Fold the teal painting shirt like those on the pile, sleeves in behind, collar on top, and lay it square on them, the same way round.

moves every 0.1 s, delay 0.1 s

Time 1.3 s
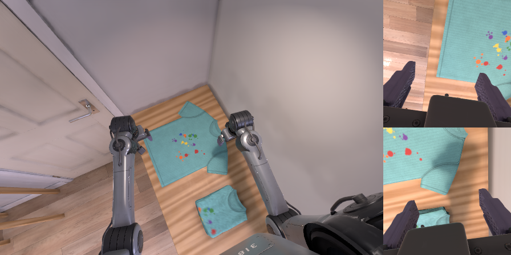C569 R540696314500600500591500542094e567648227 L435695310500600500591500542094e447640220

hold
B504499500
B514496500
B527492500
B540488500
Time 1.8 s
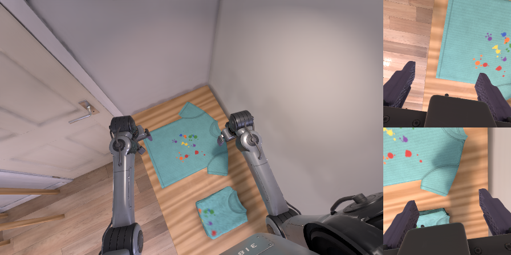C570 R546702309500600500590500543094e574653222 L441701304500600500590500543094e454646213

B549485500
B555484500
B558483500
B557484500
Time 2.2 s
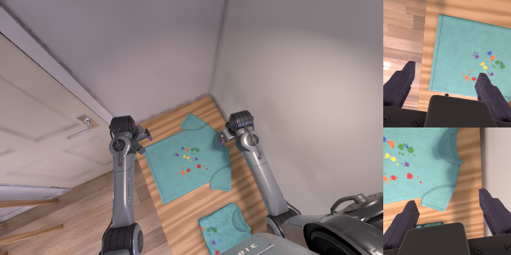C569 R548703311500600500591500541094e574654221 L442702308500600500591500541094e454647215

B552485500
B544487499
B533490499
B520494500
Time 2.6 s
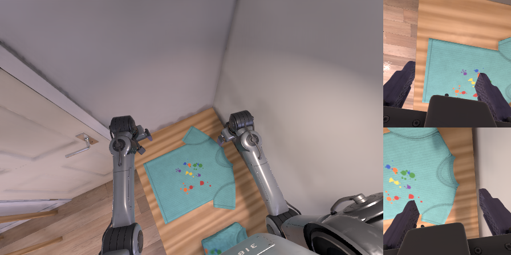C568 R539699317500600500591500542094e566650228 L434698312500600500591500542094e446643220

hold
hold
hold
hold
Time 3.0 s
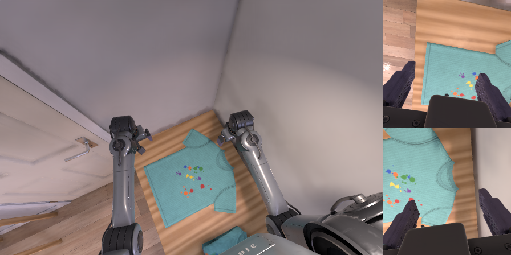C569 R546698311500600500591500541094e571649225 L440697308500600500591500541094e451642219

hold
hold
R500501500 L500501500
R500504500e500504500 L500504500e500504500
R500511500e500511500 L500511500e500511500
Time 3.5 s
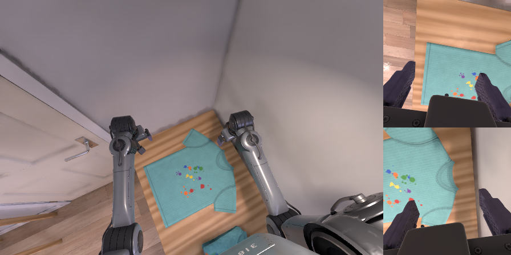C569 R546698312500600500591500541094e571649225 L440697309500600500591500541094e451642219

R500518500e500518500 L500518499e500518500
R500523500e500521500 L500523500e500521500
R500526500e500521499 L500526500e500521500
R500523500e500520499 L500524500e500520500
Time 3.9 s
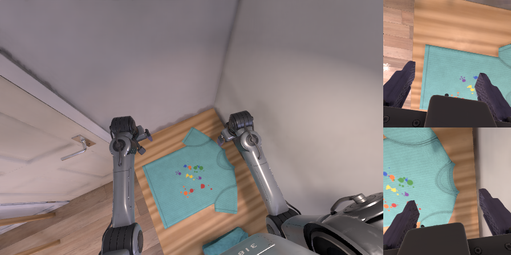C569 R543701311500600500590500543094e570649225 L437700306500600500590500543094e450642216

R500520500e500520500 L500520500e500520500
R500519500e500520500 L500519500e500520500
R500519500e500520500 L500519500e500520500
R500520500e500520500 L500519500e500520500
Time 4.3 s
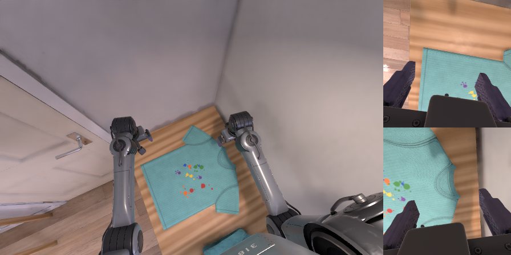C569 R545702315500600500590500543094e572650229 L439701310500600500590500543094e452643220

R500520500e500520500 L500519500e500520500
R500519500e500520500 L500520500e500520500
R500518500e500520500 L500519500e500520500
R500514500e500520500 L500514500e500520500
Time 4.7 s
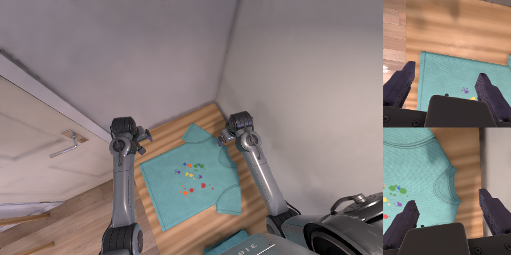C569 R546700310500600500590500544094e574649224 L441699304500600500590500544094e454642215

R500507500e500513500 L500507500e500513500
R500502500
hold
hold
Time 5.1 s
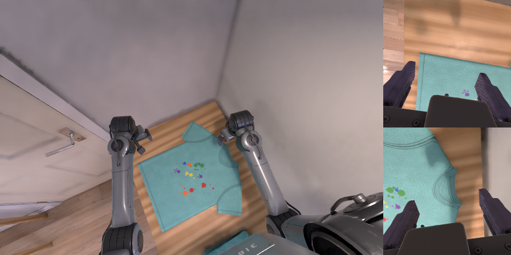C569 R551700312500600500590500543094e579651226 L445699306500600500590500543094e459644217

hold
R499502500500496500460 L500502497500504500460
R498505501500492500460 L500505495500508500460
R498506501500490500460 L500507492500510500460
R498506502500489500500 L500507492500511500460
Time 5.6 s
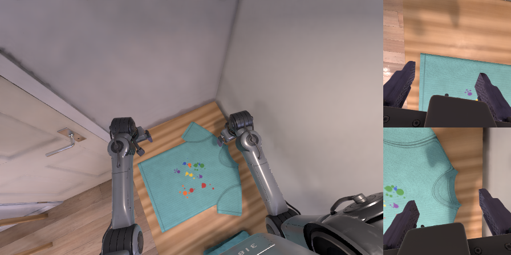C568 R551701312500600500587500549094e578651226 L445700305500600500592500538092e459644216

R498507502500488500500 L500507491500512500473
R497508502500487500464 L500508490500513500500
R496508502500486500500 L500509488500514500500
R496508502500485500500 L500509488500516500500
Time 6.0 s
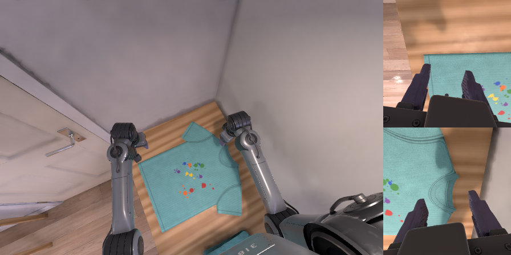C568 R550704313500600500577500564057e577651227 L445703301500600500598500521050e459646212

R497509502500484500500 L500509488500516500500
R497510502500483500500 L500510488500516500500
R497509503500483500500 L500510487500517500500
R496509503500483500500 L500510487500518500500
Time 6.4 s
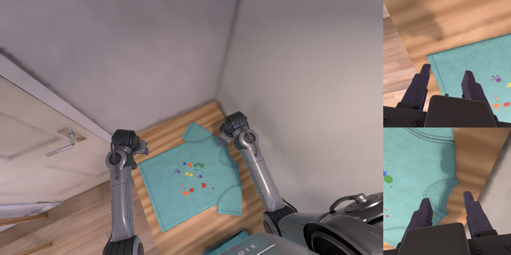C568 R548708314500600500559500581050e576651228 L445707296500600500600500496050e459648207

R496510503500482500500 L500511486500518500500
R497510502500481500500 L500511486500518500500
R497510502500482501500 L500510486500518500500
R496510503500482501500 L501510487500518499500
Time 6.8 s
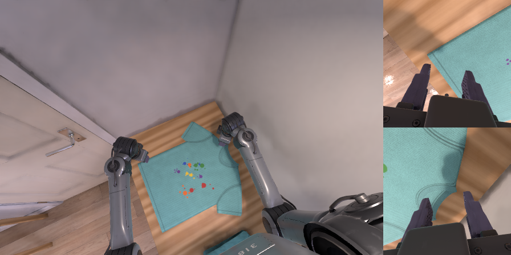C568 R546712315500600500535500594050e576652231 L445712290500600500595500469050e459649202

R496510503500482500500 L500510487499518500500
R496510503501483500500 L500511486499518500500
R497510502500483500500 L500511487500517500500e499503488
R497509502500483500500 L500510487500516500500
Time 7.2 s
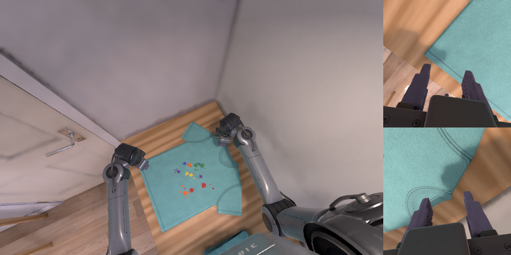C568 R545717316500600500508500600050e577652233 L446716284500600500583500444050e458650198

R497508503500484500500 L501509488500516500500
R496508503500485500500 L500509489500516500500
R496508502500485500500 L500509489500514500500
R498508501500486500500 L500508489500513499500
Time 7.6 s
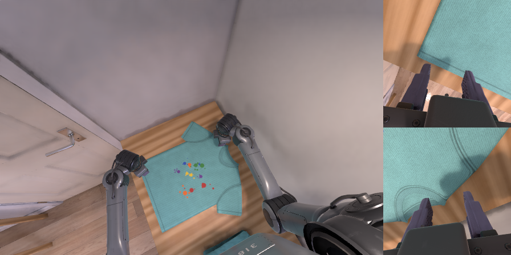C568 R543720318500600500483500599050e578652237 L446720279500600500566500425050e456651193

R498507502500487500500 L500507490500513499500
R497506503500489500500 L500507491500512500500
R497505502500490501500 L500506492500510500500
R498505500500491501500 L500505493500508500500
